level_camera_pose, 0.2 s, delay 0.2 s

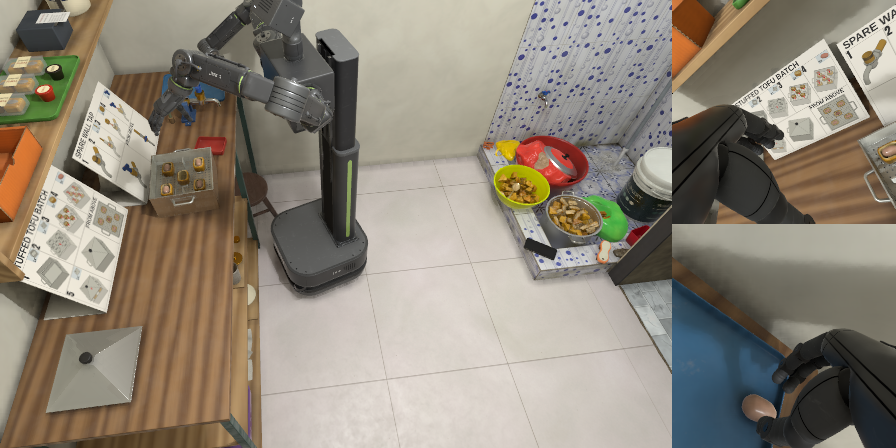R -572 1216 1833, -1 100 0, -3 0 100, 30, tips 13 18 104, 20 61 105, 5 61 105, -9 34 55, -18 33 50. L -476 829 994, 0 100 0, 91 0 42, 81, tips 13 10 103, 18 -89 104, 3 -90 105, -11 -90 102, -24 -88 86. Base. Camera 1266, 0 80 60, 100 0 0
R357804708499600500497500600030t500500500i500500500m500500500r500500500l500500500 L381707498500600500591500542081t500500500i500500500m500500500r500500500l500500500 B500500500

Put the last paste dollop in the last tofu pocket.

R357806708500600500490500600030
